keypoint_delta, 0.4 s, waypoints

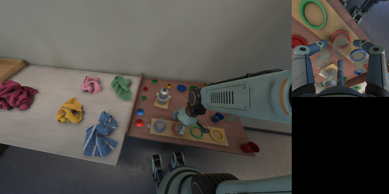R 202 532 204, 0 100 0, -100 0 -9, 75, tips 0 -46 146, 39 23 147, -40 22 146. Base. Camera 1426, 0 80 60, 100 0 0

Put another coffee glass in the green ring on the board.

R511473562504500500495500499t500498500i502501500m498502500
